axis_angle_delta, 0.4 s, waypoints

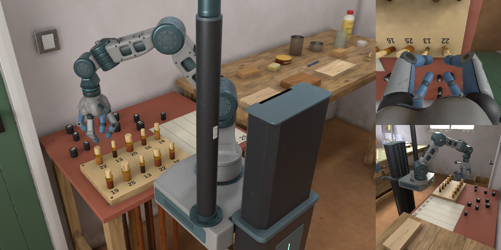R 475 197 136, -1 0 -100, 72 69 -1, 43, tips 0 -31 157, 31 0 157, 0 31 158, -31 0 157. Base. Camera -580 645 827, 66 -54 -51, -64 -77 -2

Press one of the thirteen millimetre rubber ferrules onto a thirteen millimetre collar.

position: 13.3 0.4 -8.0; rotation: 0.29 -0.95 -0.09 0.6; gripper: 4.3; thumb: 0.0 0.0 0.0; index: 0.1 0.0 0.0; middle: 0.0 0.1 0.0
base: 0.0 0.0 0.0
